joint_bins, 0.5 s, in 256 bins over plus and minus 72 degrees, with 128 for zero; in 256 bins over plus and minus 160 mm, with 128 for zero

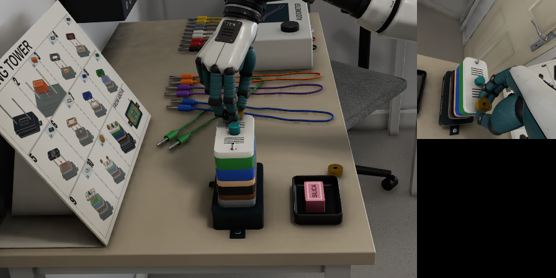R joints 42 27 74 55 -97 -54, 565 -343 1000, 1 0 -100, 56 83 1, 19, tips 15 31 124, 24 65 125, 6 65 125, -10 40 62, -21 39 56. Torso joints 424. Base. Camera 599 524 1441, 1 -87 -50, -100 3 -8

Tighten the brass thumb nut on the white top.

108 111 160 57 144 226 9 128 130 127 128 127 128 127 128 127 128 128 126 127 128 126 128 128 128 128
